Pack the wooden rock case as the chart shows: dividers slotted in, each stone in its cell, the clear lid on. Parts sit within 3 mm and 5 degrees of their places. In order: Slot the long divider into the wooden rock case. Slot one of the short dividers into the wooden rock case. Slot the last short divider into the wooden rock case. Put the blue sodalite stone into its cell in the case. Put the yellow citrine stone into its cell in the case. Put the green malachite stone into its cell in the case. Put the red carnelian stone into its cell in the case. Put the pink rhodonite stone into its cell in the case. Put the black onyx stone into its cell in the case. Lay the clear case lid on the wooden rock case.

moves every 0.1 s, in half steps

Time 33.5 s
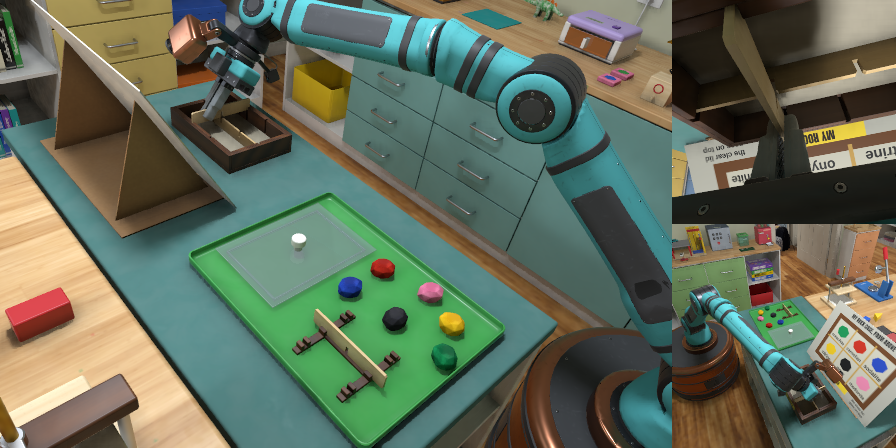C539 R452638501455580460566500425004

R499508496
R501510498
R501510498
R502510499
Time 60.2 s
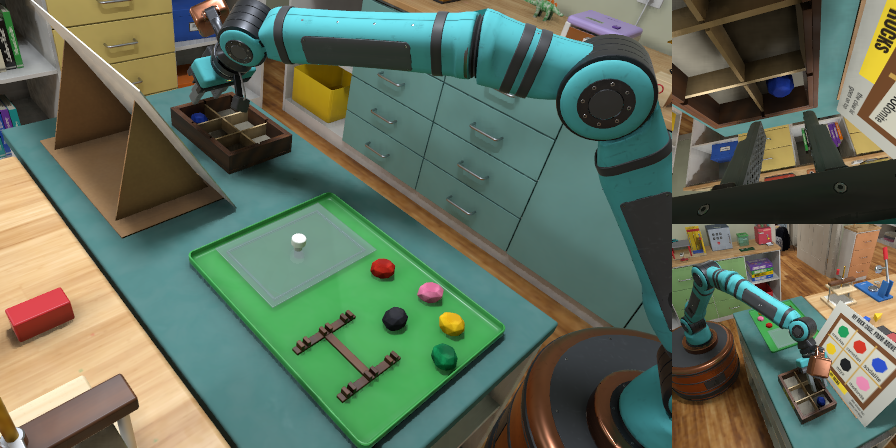C539 R453627502457576548425500434038

R600486392513498512516
R600494392513498512500
R600498392513498512500
R601498390513498512500
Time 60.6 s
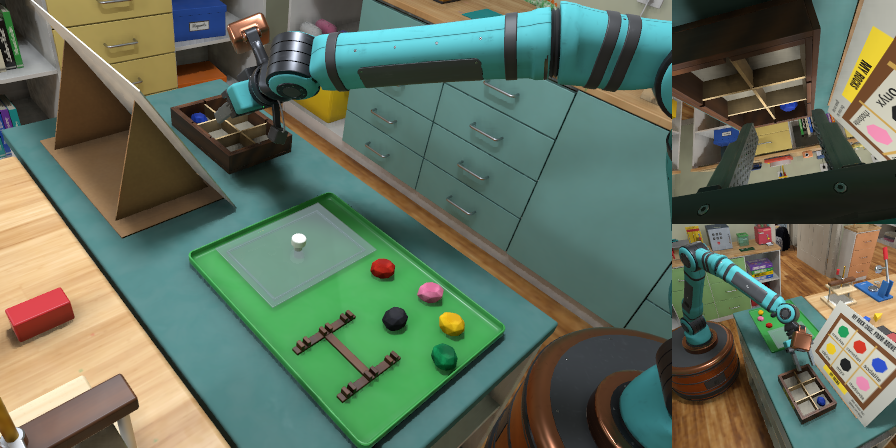C539 R470626483451568554426500433054

R601498390511498512500
R602498392510498509500
R602498392508498507500
R603498390507498506500
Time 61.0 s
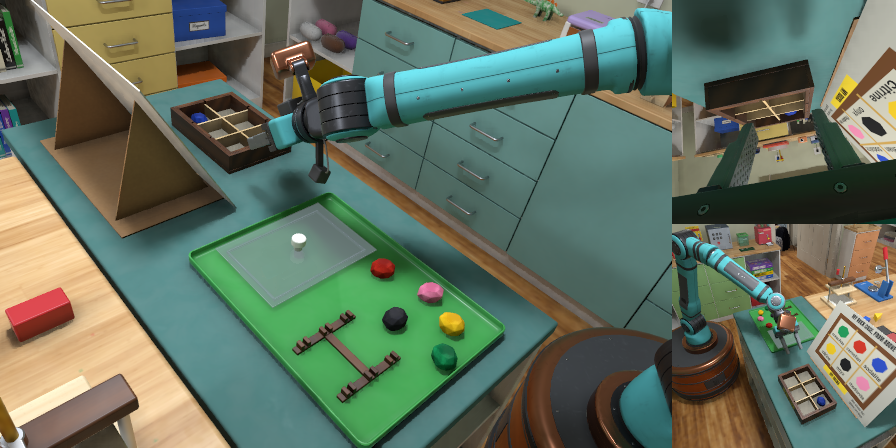C539 R485626466446561558426500432054

R601496390505498504500
R601498390501498502500
R601498390500498500500
R603498388497498497500
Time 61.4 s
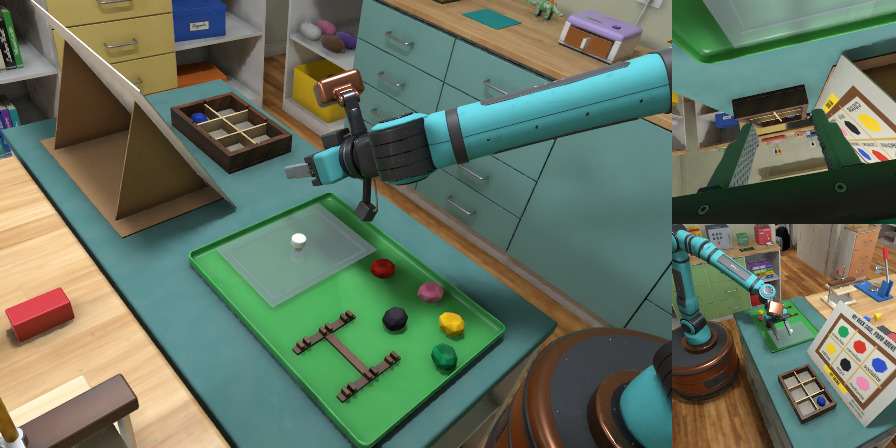C539 R502626446444558559427500431054

R603498388493498494500
R603498388490498491500
R603498388489498488500
R603498388487498486500
